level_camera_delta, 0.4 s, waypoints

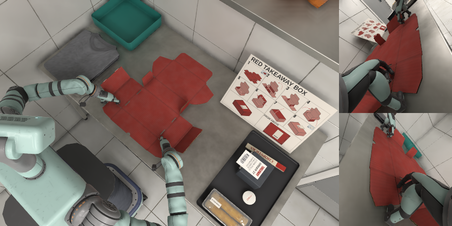R -14 1185 325, -1 100 8, -20 -8 98, 30, tips 11 9 91, 13 67 91, 5 36 62. L -289 1185 562, 8 100 0, -100 8 5, 30, tips 10 -9 91, 13 -68 91, 5 -37 63. Base. Camera 1185, 1 92 40, 100 -1 0

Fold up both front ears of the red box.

R494487506501501500487t504503499i500500500m500500500 L507487494500500500487t505498499i500501500m500500499 B500500500
